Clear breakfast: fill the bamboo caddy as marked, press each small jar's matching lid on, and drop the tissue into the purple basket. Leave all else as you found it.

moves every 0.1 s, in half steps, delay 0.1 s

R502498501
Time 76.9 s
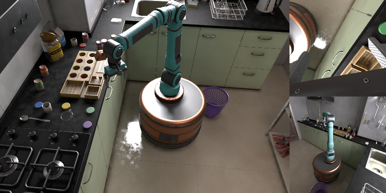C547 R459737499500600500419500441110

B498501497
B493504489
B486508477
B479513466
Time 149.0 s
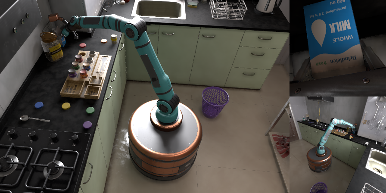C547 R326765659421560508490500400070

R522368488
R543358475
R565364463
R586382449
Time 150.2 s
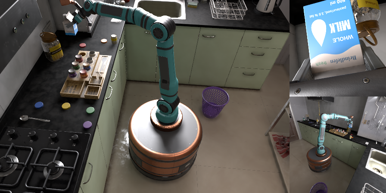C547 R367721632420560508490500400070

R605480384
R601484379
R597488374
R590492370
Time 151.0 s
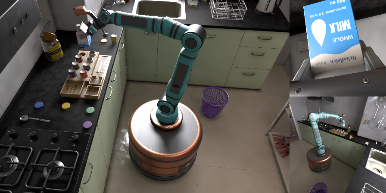C547 R397718591420560508490500400070

R559508355
R552512352
R545518350
R538526350
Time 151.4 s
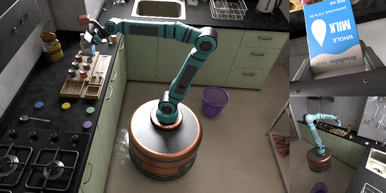C547 R407720567420560508490500401070

R531534351
R525544352
R519554355
R513572363
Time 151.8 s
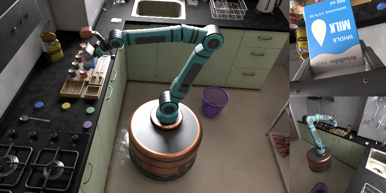C547 R412727543420560508490500401070

R508586374500498500500
R505604398
R503614423
R500602452
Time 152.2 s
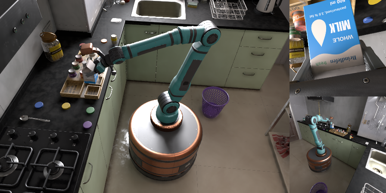C547 R414744522420560508490501400070

R500580474
R500546488
hold
R502506497
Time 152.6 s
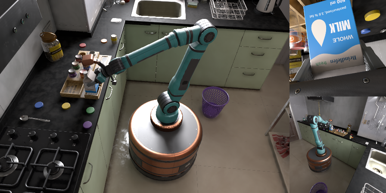C547 R414754519420560508491500400070

R501500498
hold
hold
hold
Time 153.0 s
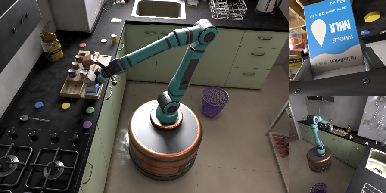C547 R414755519420560508491500400070

hold
R498500499
hold
hold
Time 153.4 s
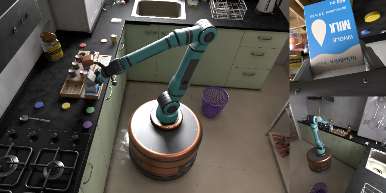C547 R414755519420560508491500400070

hold
hold
R503502499
R504510498
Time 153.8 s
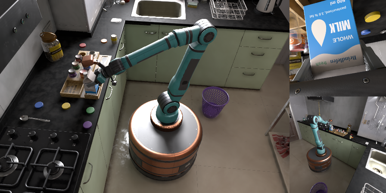C547 R414755519420560508491500400070

R504520498
R501526498
R501532498
R501536498
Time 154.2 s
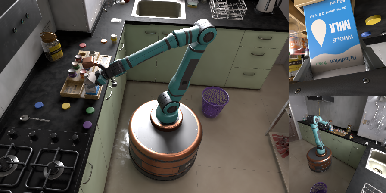C547 R414759519420560508491500400070

R501534498500498500500
R501526498
hold
R501506498500500500515
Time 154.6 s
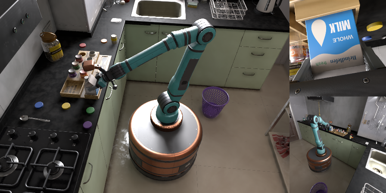C547 R414764519420560507492500400070

hold
hold
hold
hold
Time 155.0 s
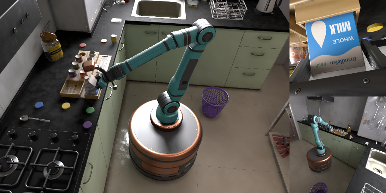C547 R414764519420560507491500400085

hold
R501472498
R501440498
R501396498
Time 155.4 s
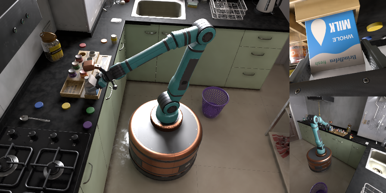C547 R414761519420560507491500400085

R499364497
R494346494501500498500
R483346486501500496500
R448380463499500490500
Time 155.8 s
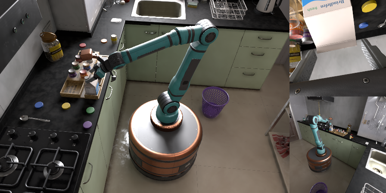C547 R414741519421561507491501400085

R411422439498500484460
R381464419499500480460
R368488409498500477460
R365504407498500475471
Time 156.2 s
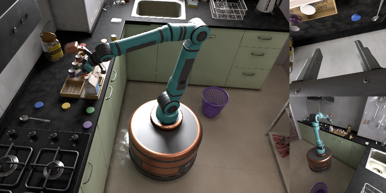C547 R399728509427568507491501400051

R366512405497500472500
R368518409497502472500
R371522408496500469500
R373530409496500469500
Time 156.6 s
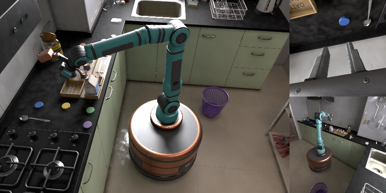C547 R377730494439579506491501400032

R375536411496500469500
R376548412496500469500
R381560415495500471500
R390578420496500473500
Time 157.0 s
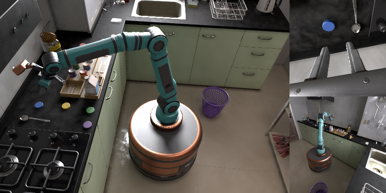C547 R356737478455589505491501400032

R400596430498500475500
R422612444498500477500
R443620460498500482500
R468604476497500486500
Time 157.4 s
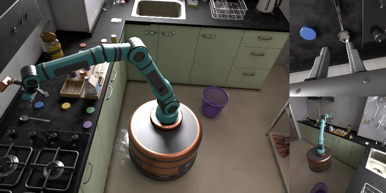C547 R339753467469595504491501400032

R486578488
R497542498498500496500
R502518501
R502504501
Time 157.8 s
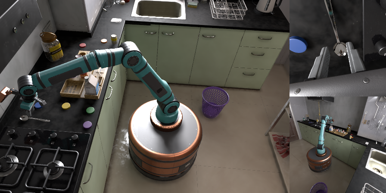C547 R336766464474597503491500400032

hold
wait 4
R502494504
hold
hold
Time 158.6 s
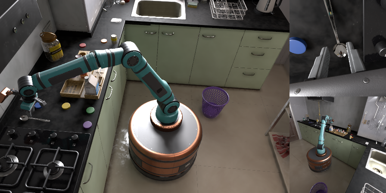C547 R336767464474597502491500400032

hold
hold
R498516503500502500500
R493536503
R488558504
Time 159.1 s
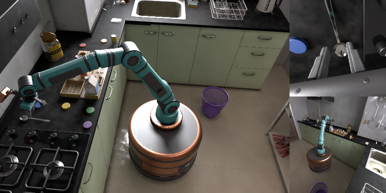C547 R336767465474597502491500400032

R485566505
R488558504
R491544503
R494524501
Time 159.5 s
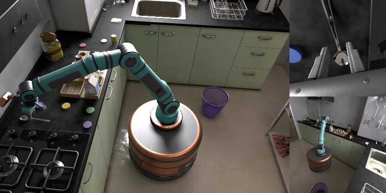C547 R334777465474597503490500401032

hold
hold
R502496501500500500474
hold
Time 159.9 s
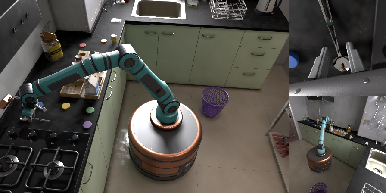C547 R333781465474597503490500401032

hold
hold
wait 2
R503470502
R504440505
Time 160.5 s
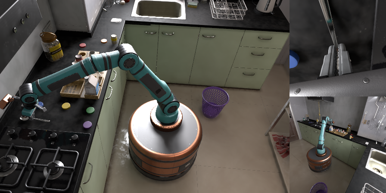C547 R333781465474597503490500401006

R511402524500508500500
R518382550500516500500
R532386586500524500500
R544400615500530500500
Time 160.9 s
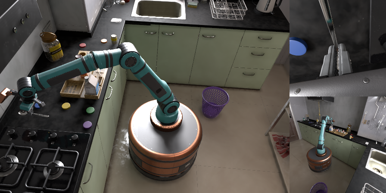C547 R334766470475597504485500401006

R554424636500534500500
R562442643500538500500
R567458649502540501500
R572468650502544501500
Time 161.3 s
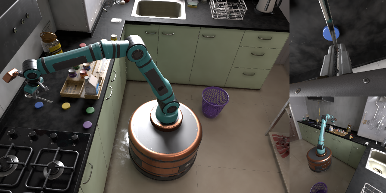C547 R342754489475597508468499405006

R577476649500546500500
R580482648501546498500
R585488647501548498500
R588492644503550499500
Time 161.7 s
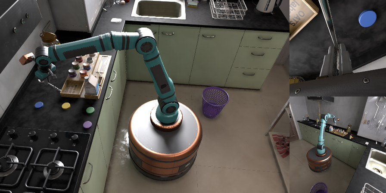C547 R353750513478597513445499416006

R591494641503550499500
R595496639503550499500
R599498637500550500500
R601500633500552500500
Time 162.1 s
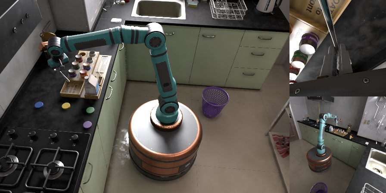C547 R368749537483597519424499435006

R605502631501550498500
R607506628503550499500
R611510626503548499500
R614514622503546499500
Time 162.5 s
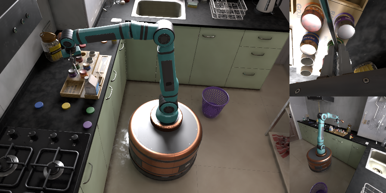C547 R385749559489597523408499460006

R616520619501544498500
R618526616501542498500
R617538610501540498500
R617552603503536499500
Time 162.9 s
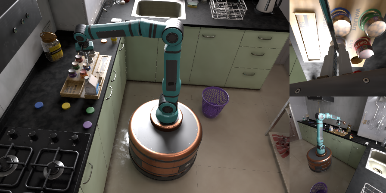C547 R406753582496597525401499488006

R603574587501532498500
R584588569501526498500
R555586543501520498500
R531570523
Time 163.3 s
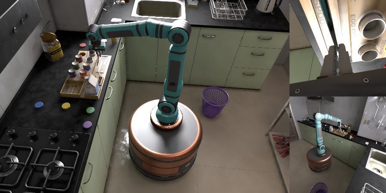C547 R421763595500597525400499504006

R514542507502506501500
R504520501
hold
hold
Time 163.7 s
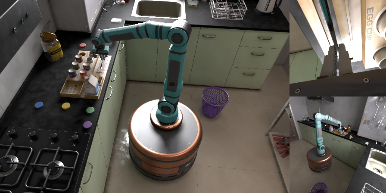C547 R424773598502597526400499510006

hold
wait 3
R502498494
hold
hold
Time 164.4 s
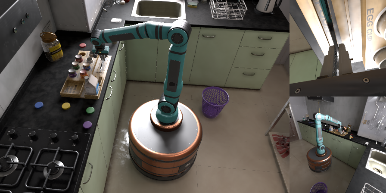C547 R424773598502597526400499510006

hold
hold
R498506499
R496514499
R496522499
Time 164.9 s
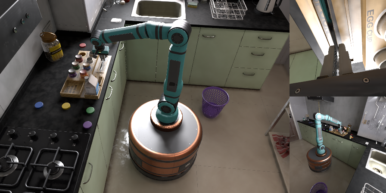C547 R424774598502597526400499510006

R498524499
R501520498
R501516498
R501510498503500499500
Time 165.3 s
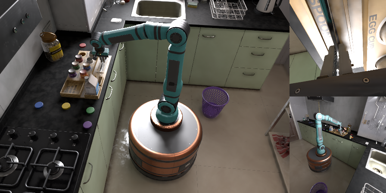C547 R423778598502597526400499510006

R501504498501500498513
hold
hold
hold
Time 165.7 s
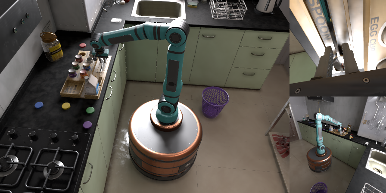C547 R423779598502596526400500510019

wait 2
R503474502499504502500
R505448511499512502500
R514420538496528502500
R520410568492544502500
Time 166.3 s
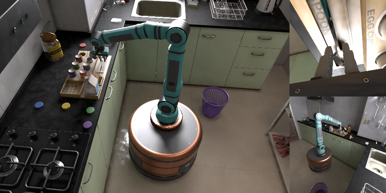C547 R424774599503597525401499513019

R527420597489558502500
R531438613488568504540
R533456622487574506540
R533468625487578508540
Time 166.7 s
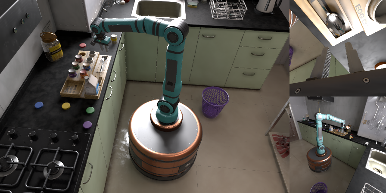C547 R428762615508598517411499545040

R532476626487578508523
R531482628489578510500
R530486630491578511500
R530490632494574513500
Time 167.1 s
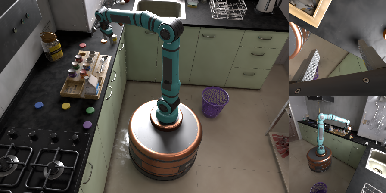C547 R433758640507600504444500583074

R532494631495568511500
R530496625498558511500
R524496602498542506500
R518496574499528504500
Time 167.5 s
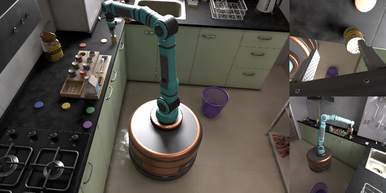C547 R437758659502600500474500597074

R511496541501514503500
R507496519
hold
hold
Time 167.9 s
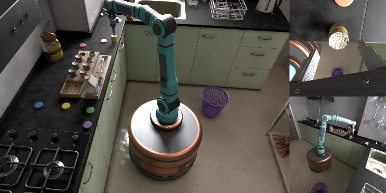C547 R439758666500600500483500599074

hold
R498520499
R497544498
R496570499
R498580499
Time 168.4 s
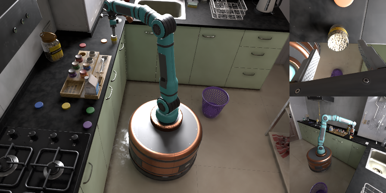C547 R439761666500600500483500599074

R501572498
R502554497
R502530497
hold
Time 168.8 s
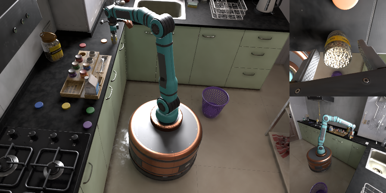C547 R438773666500600500483500599074

hold
R501498498500500500470
hold
hold
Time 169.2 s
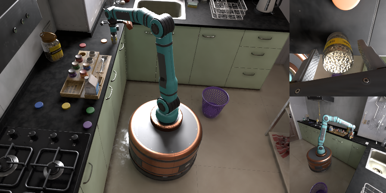C547 R438775666500600500483500599063

hold
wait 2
R501470498
R499440494
R481404478500496500500
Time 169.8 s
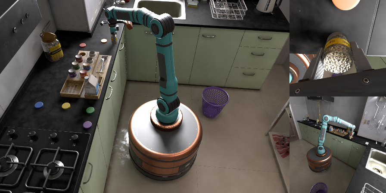C547 R438774667500600500483500599046

R456388457502490501500
R425402429500484500500
R403428408500480500500
R387456392500478500500
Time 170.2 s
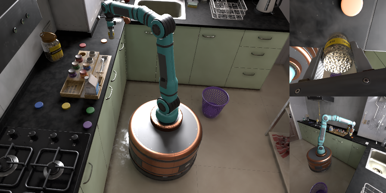C547 R432758661500600500479500598046

R381472386500476500500
R378484384499474502500
R378492384499472502500
R377500381499472502500
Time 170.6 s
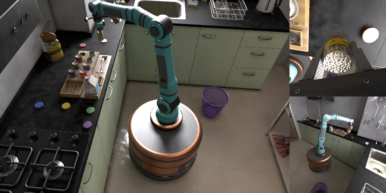C547 R413753643501600500466500594046

R379508382499474502500
R384524388499478502500
R397538401499482502500
R426548430499486502500
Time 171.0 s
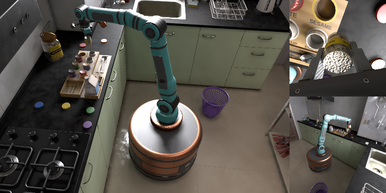C547 R393754624500600500452500588046

R458548458
R483534482
R496518492
hold
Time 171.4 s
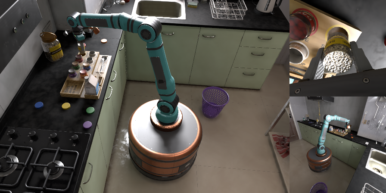C547 R383762615500600500447500585046

hold
hold
hold
R501504498
R498512499501500498500
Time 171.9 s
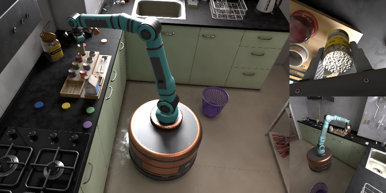C547 R383763615500600500447500585046

R498522499
R499528497
R501534498
R501534498
